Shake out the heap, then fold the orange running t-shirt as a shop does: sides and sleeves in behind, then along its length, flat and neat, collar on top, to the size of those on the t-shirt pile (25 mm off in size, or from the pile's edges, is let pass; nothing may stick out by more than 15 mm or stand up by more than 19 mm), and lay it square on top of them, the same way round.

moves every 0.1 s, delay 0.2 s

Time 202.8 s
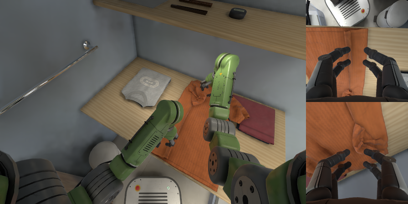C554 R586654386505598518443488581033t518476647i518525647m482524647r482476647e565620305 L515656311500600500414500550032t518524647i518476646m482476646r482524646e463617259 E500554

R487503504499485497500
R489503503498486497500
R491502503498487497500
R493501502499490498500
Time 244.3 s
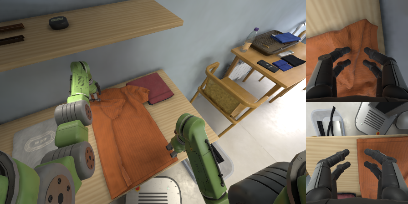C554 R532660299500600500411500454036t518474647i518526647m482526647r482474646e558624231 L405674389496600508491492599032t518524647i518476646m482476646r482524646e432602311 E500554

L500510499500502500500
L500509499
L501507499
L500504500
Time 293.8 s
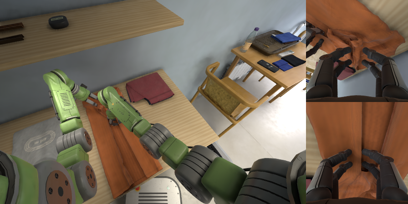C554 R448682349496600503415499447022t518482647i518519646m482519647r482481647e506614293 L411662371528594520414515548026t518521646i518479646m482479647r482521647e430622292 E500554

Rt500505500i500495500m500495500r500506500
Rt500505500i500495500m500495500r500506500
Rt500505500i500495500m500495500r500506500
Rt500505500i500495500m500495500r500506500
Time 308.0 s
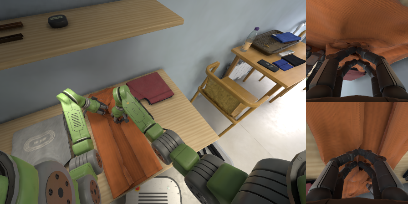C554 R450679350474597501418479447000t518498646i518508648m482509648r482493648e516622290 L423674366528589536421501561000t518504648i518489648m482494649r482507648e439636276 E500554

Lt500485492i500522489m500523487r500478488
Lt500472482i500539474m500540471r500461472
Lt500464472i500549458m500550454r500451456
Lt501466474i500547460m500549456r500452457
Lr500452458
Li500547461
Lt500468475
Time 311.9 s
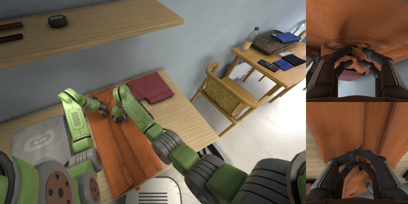C554 R450679350474597501418479447000t518498646i518508648m482509648r482493648e516622290 L423677368528589536421501561021t518518647i518481646m482482646r482518647e438636278 E500554

Lt500499500r500499500
Lt500495500i500504500m500504500r500495500
hold
Lt500495500i500504500m500504500r500495500
Lt500495500i500504500m500504500r500495500
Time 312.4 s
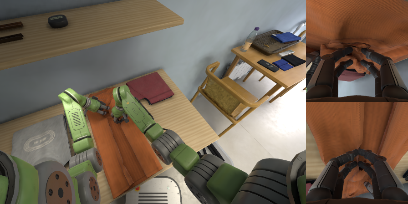C554 R450679350474597501418479447000t518498646i518508648m482509648r482493648e516622290 L423676368528589536421501561015t518515647i518484646m482484646r482515647e438636278 E500554

Lt500495500i500504500m500504500r500495500
Lt500495500i500504500m500504500r500495500
Lt500495500i500504500m500504500r500495500
Lt500495500i500504500m500504500r500495500
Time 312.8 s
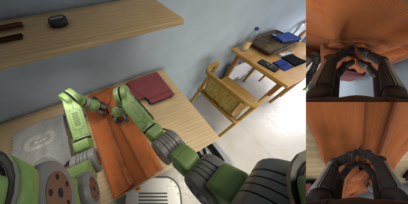C554 R450679350474597501418479447000t518498646i518508648m482509648r482493648e516622290 L423676368528589536421501561005t518509647i518488646m482489646r482510647e438636278 E500554

Lt500495500i500505500m500504500r500495500
Lt500494500i500505500m500505500r500494500
Li500506499m500505500r500494499
Lt500496499i500505499m500506500
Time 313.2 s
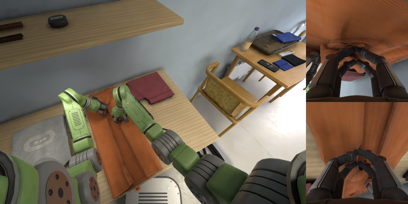C554 R450679350474597501418479447000t518498646i518508648m482509648r482493648e516622290 L423676368528589536421501561000t518506648i518490648m482492647r482505647e438636278 E500554

Li500503499m500507499r500495499
Lt500494498i500506498m500505498r500495498
Lt500480489i500526486m500524486r500474485
Lt500468479i500542471m500540470r500458469
Lt500462470i500550458m500547458r500452456
hold
Lm500546460r500453457
Lt500463471i500550459
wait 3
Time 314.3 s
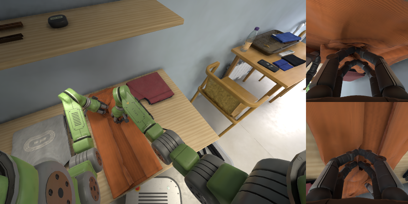C554 R450679350474597501418479447000t518498646i518508648m482509648r482493648e516622290 L423676368528589536421501561000t518503647i518489648m482495647r482503647e438636278 E500554

L500498499t500464472
Re499498501 L500496500e498505503
L499495500500499500500
L499494500
L497492500
L497492500
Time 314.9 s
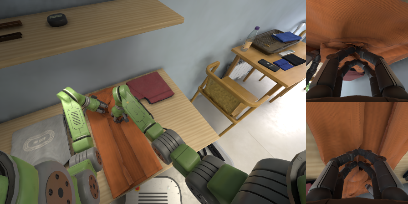C554 R450678350474597501418479447000t518498646i518508648m482509648r482493648e516621290 L422674368528589536420501560000t518503647i518489648m482495647r482503647e438636278 E500554

L497491500
L497491500
L498492500
L498493500
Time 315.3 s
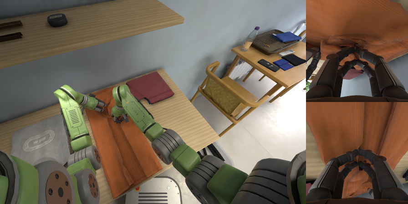C554 R450678350474597501418479447000t518498646i518508648m482509648r482493648e516621290 L420671369528589536420501560000t518503647i518489648m482495647r482503647e437635280 E500554

L499494500
L499495500
hold
hold
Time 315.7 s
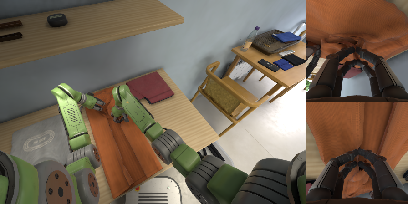C554 R450678350474597501418479447000t518498646i518508648m482509648r482493648e516621290 L419668369528589536420501560000t518502647i518489648m482495647r482503647e436634281 E500554

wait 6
L500499499
L498498500500499500500
L496498501499497500500
L495498501499496500500
L494499501499496500500
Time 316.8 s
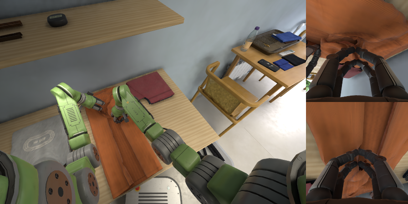C554 R450678350474597501418479447000t518498646i518508648m482509648r482493648e516621290 L418668369528589536419501559000t518502647i518489648m482495647r482503647e435634281 E500554

L493499501498495500500
L493498502498495500500
L493498502499495500500
L493499501499495500500
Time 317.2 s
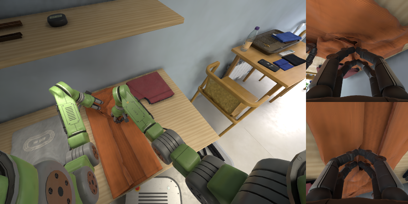C554 R450678350474597501418479447000t518498646i518508648m482509648r482493648e516621290 L415668370526590536416503554000t518502647i518489648m482495647r482503647e434633283 E500554

L493499500498495499500
L493499501499496500500
L494500501
L494502501500499500500
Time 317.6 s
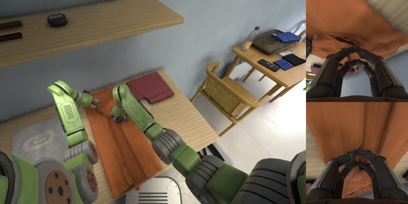C554 R450678350474597501418479447000t518498646i518508648m482509648r482493648e516621290 L412668371524590535412505548000t518502647i518489648m482495647r482503647e433632284 E500554

L494503500
L495504500
L496504500
L497503500
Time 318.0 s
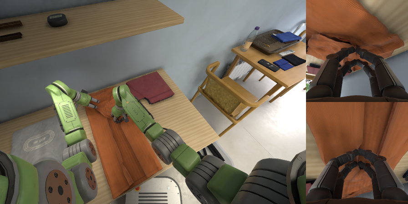C554 R450678350474597501418479447000t518498646i518508648m482509648r482493648e516621290 L409669372523591536411505546000t518502647i518489648m482495647r482503647e432632285 E500554

L498501499
L499500499
hold
hold
